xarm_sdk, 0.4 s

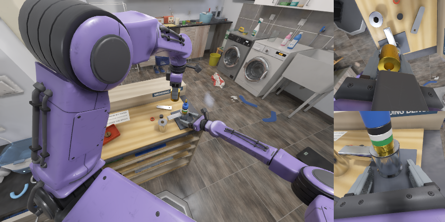R 581 117 41, 33 86 -39, 93 -36 0, 78. L 533 188 255, -1 1 -100, 96 29 -1, 44. Base. Head 26 48. Camera 116 33 611, 60 29 -74, 44 -90 0
right.set_servo_cartesian([580.8, 116.8, 41.2, 179.9, -66.9, 69.2])
right.set_gripper_position(705)
left.set_servo_cartesian([532.9, 188.4, 254.5, -179.5, -0.6, 106.8])
left.set_gripper_position(402)
base.move(0.0, 0.0, 0.0)
head.move(25.9, 48.0)

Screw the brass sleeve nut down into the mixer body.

right.set_servo_cartesian([581.1, 116.5, 24.5, 179.7, -64.9, 69.7])
left.set_servo_cartesian([592.8, 138.6, 217.1, -179.6, -0.1, 113.3])
left.set_gripper_position(348)
base.move(0.2, 0.0, 0.0)
